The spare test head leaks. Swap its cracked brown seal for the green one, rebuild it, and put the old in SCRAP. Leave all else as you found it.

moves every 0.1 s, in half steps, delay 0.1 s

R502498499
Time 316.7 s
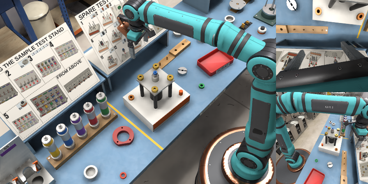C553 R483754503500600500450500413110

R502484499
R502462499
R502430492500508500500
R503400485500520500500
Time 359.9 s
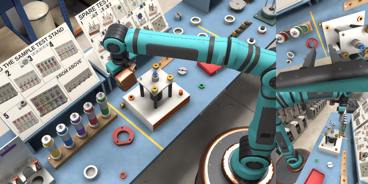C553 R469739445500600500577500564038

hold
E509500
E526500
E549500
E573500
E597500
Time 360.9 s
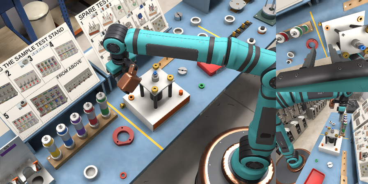C553 R469739445500600500577500564038

E680500
E687500
E689500
E688500
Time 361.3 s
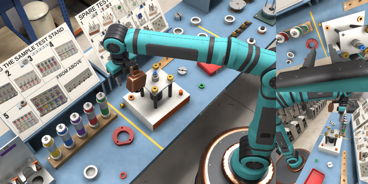C553 R469739445500600500577500564038

E682500
E672500
E659500
E643500
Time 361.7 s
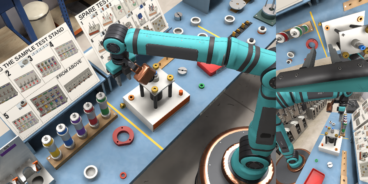C553 R469739445500600500577500564038

E624500
E601500
E577500
E551500
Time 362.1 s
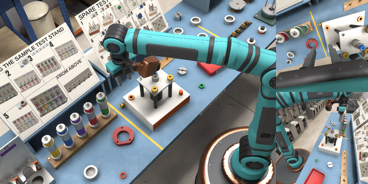C553 R469739445500600500577500564038

hold
hold
hold
hold
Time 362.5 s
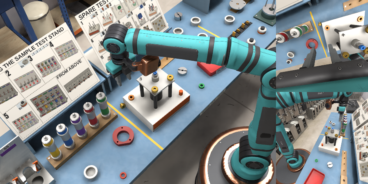C553 R469739445500600500577500564038

hold
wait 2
R500502503499540502494
R496506507499582502500
R493510509499618502500
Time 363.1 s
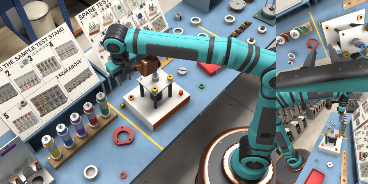C553 R469740445500600500583500556032

R491510511498632503500
R491512512499638504500
R492510511499638504500
R492512512500638504500
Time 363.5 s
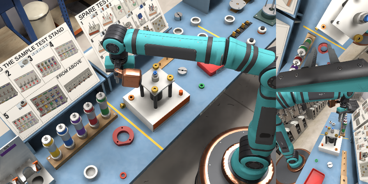C553 R467742447499600500599501487032

R490510512501638504500
R492512512500638504500
R492510510501638504500
R494510511501638504500
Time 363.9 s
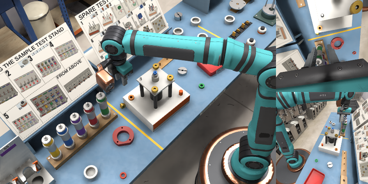C553 R465744449498600502562502421032

R492510512503638502500
R493512512504638502500
R493512513504638501500
R494512512504638500500
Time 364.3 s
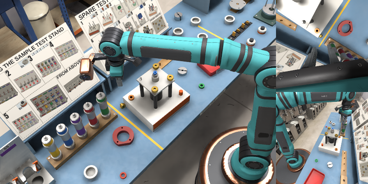C553 R464746450500600504489504401032

R494510511504638499500
R493512511504638499500
R495510510504638500500
R495510510504638499500
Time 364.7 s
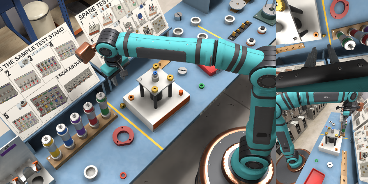C553 R462749452504600504423506437032

R496510509501638498500
R494512508502638496500
R494514509501638496500
R492518507500638496500
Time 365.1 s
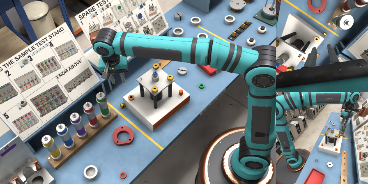C553 R461751454507600501401507509032

R493524509500636496500
R494542506499626498500
R494560506499608498500
R497580503499576498500
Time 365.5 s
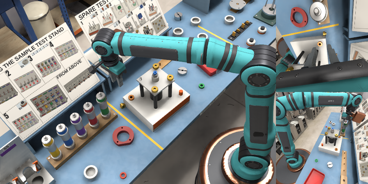C553 R459756455507600495433508574032

R499592501499544499500
R502598501
R502598501
R503596499500502500500
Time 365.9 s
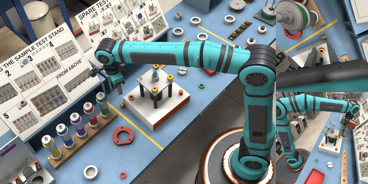C553 R459771455506600493455509589032

R503594499
R503584499
R503570499
R502544501
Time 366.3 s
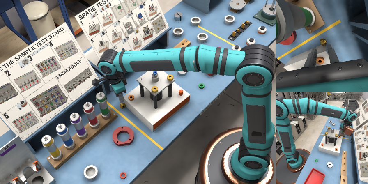C553 R459786455506600493456509589032

hold
hold
R503500499
hold
R503498499
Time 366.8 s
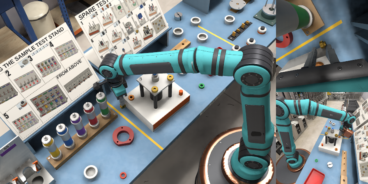C553 R459790455506600493456509589032

R503506499
R502520501
R502536501
R502546501
R503544499
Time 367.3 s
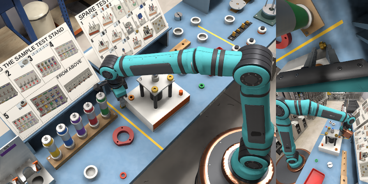C553 R459793455506600493456509589032

R503536499
R503526499
hold
hold
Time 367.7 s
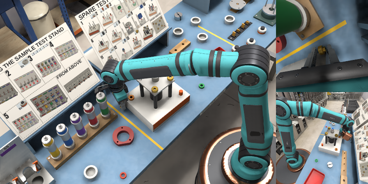C553 R459800455506600493456509589032

hold
R502498501502500501468
hold
hold
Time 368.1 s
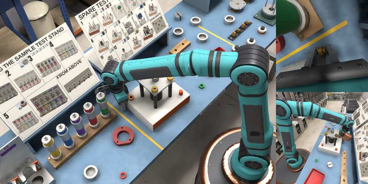C553 R459801455506600493456509589024

R502496501500500500500
hold
hold
hold
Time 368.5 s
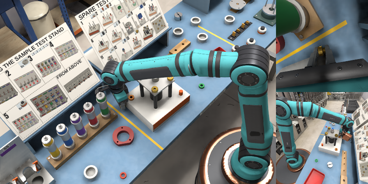C553 R459801455506600493456509589020

R503480499
R503462499
R503438499
R503420499
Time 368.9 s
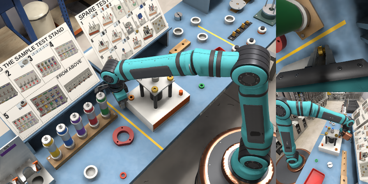C553 R459798455506600493456509589020

R502402501
R503388499
R502376497500498500500
R505372489500496500500
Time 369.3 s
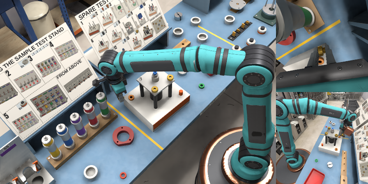C553 R459782455506600493456508589020

R515386465500486500500
R525414433502476501500
R536452401503464502500
R543486381502458504500
